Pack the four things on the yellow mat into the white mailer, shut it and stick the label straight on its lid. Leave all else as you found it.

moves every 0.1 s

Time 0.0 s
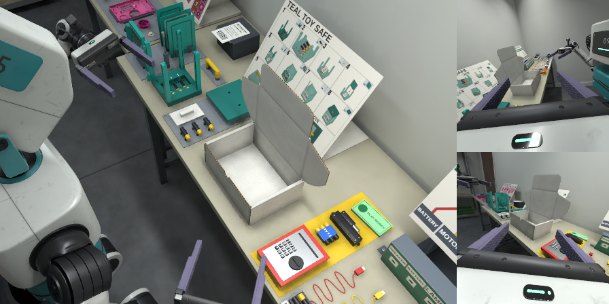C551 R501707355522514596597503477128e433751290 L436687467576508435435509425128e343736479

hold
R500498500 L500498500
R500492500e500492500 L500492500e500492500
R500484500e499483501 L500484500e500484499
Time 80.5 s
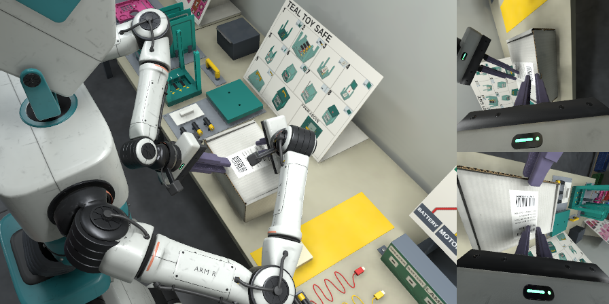C551 R520719436479579558472438574015e516687326 L497718419567564536443576469012e453649465

L498493508500502500500
R500504500 L496486516499505500505
R497500499499500501500 L494480526499509501500
R493496497 L494478534500511502518
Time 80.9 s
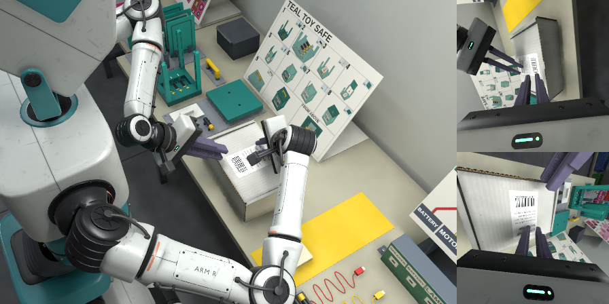C551 R519719435479579558473438574015e516687326 L494711427570565529440576475012e448644476

R483496492 L494479540500512502500
R478499489 L494482542500513502531
R483508492 L495484543500514502500
R492514496 L496484543499514502511
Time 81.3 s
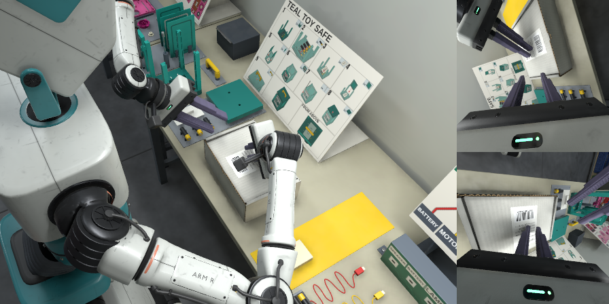C551 R513720432479579558473438574015e515687322 L492703445572567514434574487053e423637501

R497511498 L495484542499513502500
R496508499 L495486538500512502506
R494502498 L497489530500509502500
R490496495498499502500 L499492521500506501500
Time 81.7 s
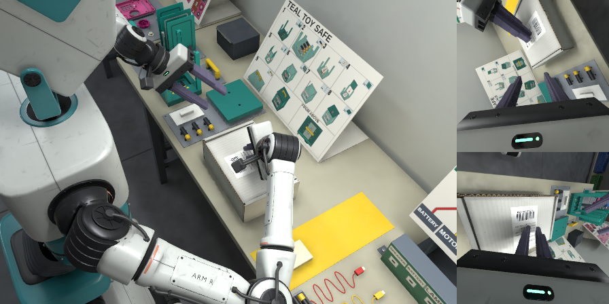C551 R511719431479579558473438574015e515687320 L489697460572569502431572498061e393638513

R483495491 L499495511500503500500
R477498489 L499498503500501500500
R482507491 L500500500
R492514496
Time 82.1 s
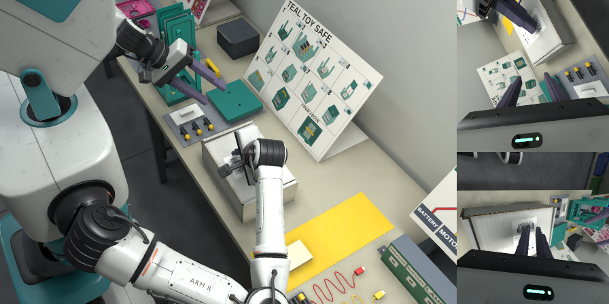C551 R504720427479579558473438574015e514687316 L489696461572569500431572499061e388639514

R498511499
R498510499
hold
hold
hold
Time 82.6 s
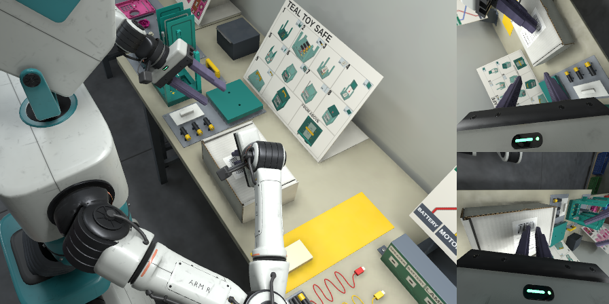C551 R504720427479578559472438573014e513688315 L489697461572569501431572499061e388639514

R498499499
R499488498498500502508
R505474493499500501500
R512466485499500500521
